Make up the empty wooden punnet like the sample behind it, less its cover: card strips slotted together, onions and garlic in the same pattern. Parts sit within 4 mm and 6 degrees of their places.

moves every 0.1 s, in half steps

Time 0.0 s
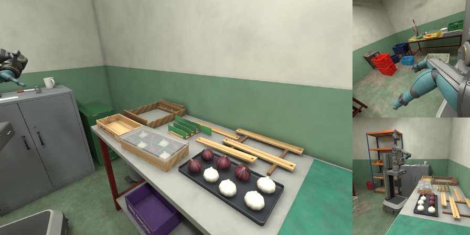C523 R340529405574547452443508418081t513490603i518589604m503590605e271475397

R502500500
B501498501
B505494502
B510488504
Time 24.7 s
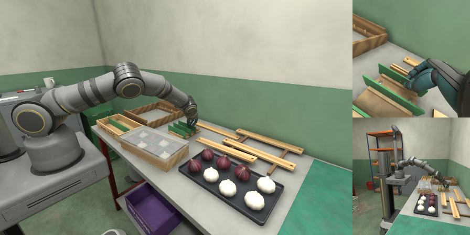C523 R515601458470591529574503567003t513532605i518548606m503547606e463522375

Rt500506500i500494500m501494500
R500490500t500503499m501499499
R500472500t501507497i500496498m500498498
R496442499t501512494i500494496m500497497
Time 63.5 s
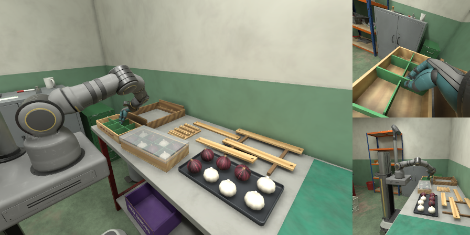C523 R415600477462587470437499578000t512533604i518543605m503545605e451526402

R500512500
R500510500
R500508498
R502508498
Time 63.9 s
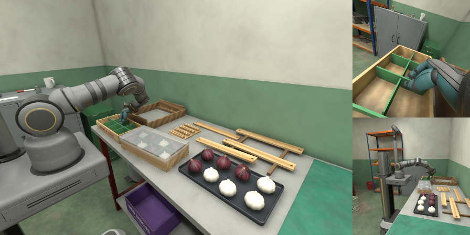C523 R415602477462587470437499578000t513533604i518543605m503545605e451527402

R500498500
R500498500
hold
hold
hold
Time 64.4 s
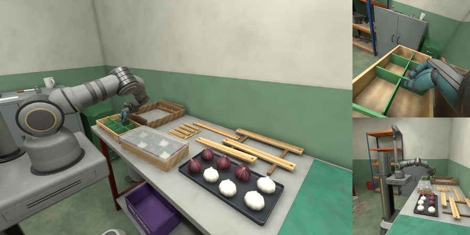C523 R415602477462587470437499578000t513533604i518543605m503545605e451527402

hold
Rt501510496i499493497
Rt500503499i500498499m500499499
R500500498t500499500i500501500m500501500
Rt500499500i500501500m500501500
Rt500498500i500502500m500502500
Rt500498500i500502500m500503500
Rt500495500i500507500m500505500
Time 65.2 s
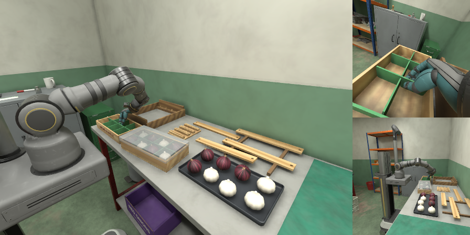C523 R415602477462587470437499578004t512530604i518546605m503548605e451527402

hold
R502498498m500503500
hold
R502496498
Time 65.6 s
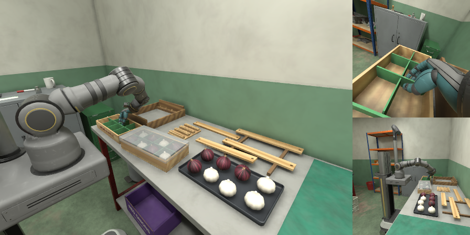C523 R415602477462587470437499578013t512526604i518552605m503552605e451527402

R500480500
R503460496t500497500i500503500m500503500
R519440485500506498500t500492500i500509500m500509500
R540430466499514496500t500487500i500514500m500514500
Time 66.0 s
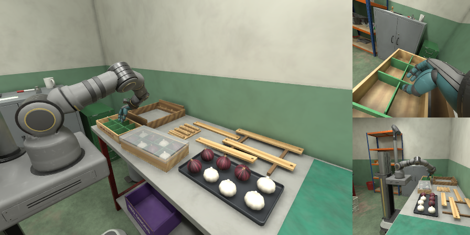C523 R416595475462588471439499579023t512522604i518558605m503558605e452523400

R566442444497526491500t501483500i500516500m500516500
R585462427497534491500i500512500m500512500
R597482417498538489500t500492500
R601490413496538489500t500497500
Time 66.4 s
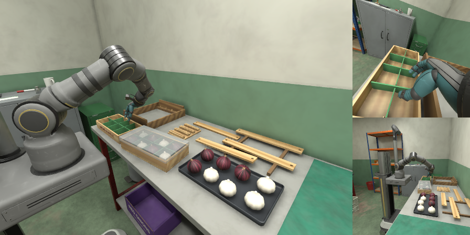C523 R431588463462590478457504590052t513507604i518572605m503572605e455510385

R601492413496538489500
R601494415496538489500
R601494415498538489500
R601494415496538489500
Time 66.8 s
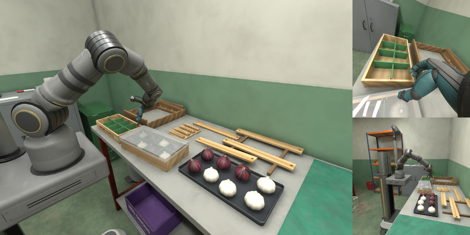C523 R447588450463592484477507597053t513507604i518572605m503572605e454502369

R601494413496538489500
R601494415496538489500
R601494415496538487500
R601494415496540487500
